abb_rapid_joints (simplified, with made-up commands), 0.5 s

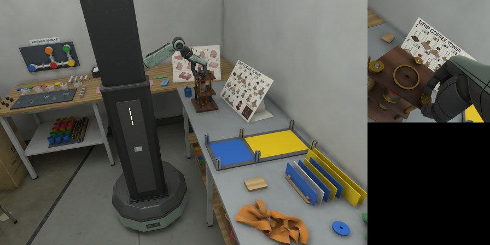R joints 93 -4 119 2 -77 -3, 87 -457 260, 1 0 -100, 1 -100 0, 9, tips 14 36 149, 26 75 150, 9 54 84, -13 50 74. Torso joints 837. Base. Camera -1389 -131 885, 83 -11 -54, -18 -98 -7
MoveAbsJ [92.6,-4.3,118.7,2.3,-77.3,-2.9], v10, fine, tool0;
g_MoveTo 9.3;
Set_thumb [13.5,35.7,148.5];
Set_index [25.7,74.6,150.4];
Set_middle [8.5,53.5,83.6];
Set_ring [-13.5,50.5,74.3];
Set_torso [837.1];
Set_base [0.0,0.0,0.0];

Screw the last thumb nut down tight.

MoveAbsJ [92.6,-4.3,118.7,2.2,-77.4,-2.9], v10, fine, tool0;
g_MoveTo 17.0;
Set_thumb [19.8,30.6,148.2];
Set_index [21.2,80.3,150.0];
Set_middle [8.5,53.5,83.2];
Set_ring [-13.4,50.5,74.0];
Set_base [0.1,0.0,0.0];
